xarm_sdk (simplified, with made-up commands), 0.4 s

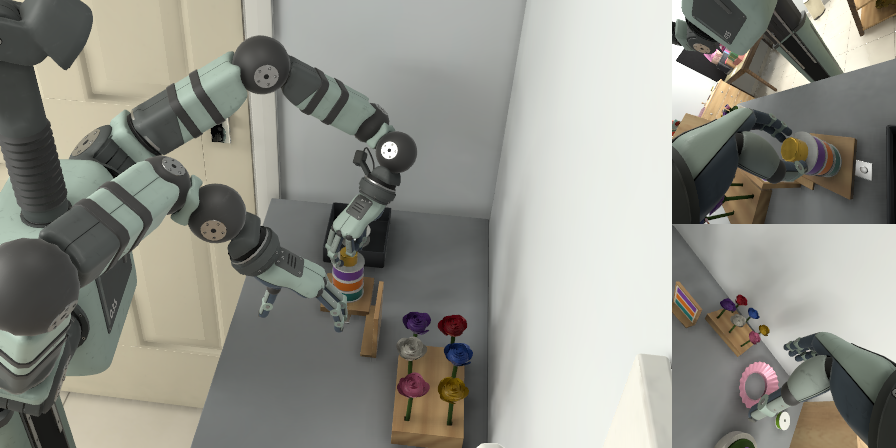R 411 -103 306, 0 0 -100, 100 0 0, 81, tips 13 -10 103, 18 89 104, 3 90 105, -11 90 102. L 466 232 112, 0 -1 -100, 69 72 -1, 39, tips 13 -13 104, 20 -65 106, 5 -65 105, -8 -34 53. Base. Camera 483 -871 1112, -3 76 -65, 100 4 1
right.set_servo_cartesian([410.8, -103.0, 305.5, -179.9, 0.1, 90.0])
right.set_gripper_position(850)
right.move_thumb(12.5, -10.4, 103.3)
right.move_index(17.7, 89.0, 104.3)
right.move_middle(3.3, 89.6, 105.3)
right.move_ring(-10.6, 89.9, 102.2)
left.set_servo_cartesian([465.7, 232.4, 112.2, -179.5, 0.4, 136.2])
left.set_gripper_position(414)
left.move_thumb(13.2, -13.3, 104.2)
left.move_index(20.1, -65.0, 105.6)
left.move_middle(5.3, -65.4, 105.4)
left.move_ring(-8.2, -34.0, 53.4)
base.move(0.0, 0.0, 0.0)

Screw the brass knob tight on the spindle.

right.set_servo_cartesian([410.9, -102.9, 305.7, -179.9, 0.1, 90.0])
left.set_servo_cartesian([460.7, 232.0, 159.6, -179.5, 0.4, 138.4])
left.set_gripper_position(608)
left.move_thumb(12.8, -5.9, 104.3)
left.move_index(20.2, -72.5, 105.1)
left.move_middle(5.4, -72.7, 104.9)
left.move_ring(-8.4, -34.0, 54.8)
